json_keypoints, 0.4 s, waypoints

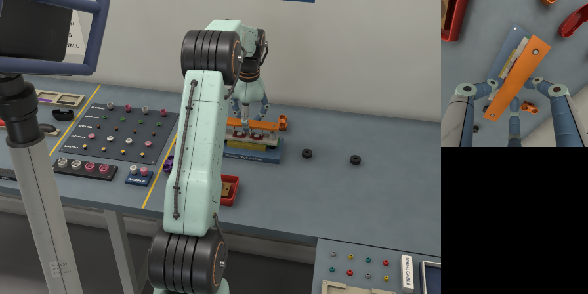R 527 -201 100, 2 -1 -100, 95 -32 2, 38, tips 0 -30 146, 22 13 146, -21 13 146. Base. Camera -628 -8 1002, 76 -7 -65, -12 -99 -2
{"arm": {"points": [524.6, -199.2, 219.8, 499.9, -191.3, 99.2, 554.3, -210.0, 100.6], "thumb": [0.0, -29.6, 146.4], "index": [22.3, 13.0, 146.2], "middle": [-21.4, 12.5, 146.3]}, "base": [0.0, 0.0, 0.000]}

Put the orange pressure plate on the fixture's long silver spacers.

{"arm": {"points": [523.5, -201.3, 211.1, 506.7, -195.0, 90.6, 546.8, -208.8, 91.7], "thumb": [0.0, -25.0, 145.0], "index": [22.0, 10.0, 145.7], "middle": [-21.0, 9.2, 145.7]}, "base": [0.1, 0.0, 0.000]}
